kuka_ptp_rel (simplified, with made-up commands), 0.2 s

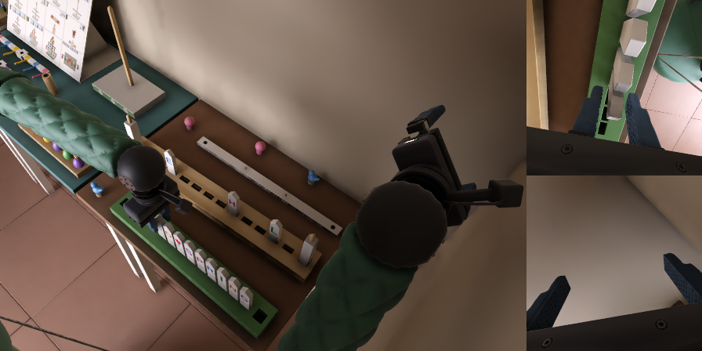R joints 14 11 11 137 14 -80 41, 705 -356 499, 95 -1 -32, -21 -77 -61, 110. L joints 43 41 -83 125 47 -89 -9, 476 80 95, 0 0 -100, -100 0 0, 28. Torso joints 900. Camera 257 -351 919, 47 33 -82, 63 -78 5

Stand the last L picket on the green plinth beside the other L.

L: PTP_REL {A1 0.74, A2 0.18, A3 0.70, A4 1.41, A5 1.14, A6 -1.34, A7 0.54}
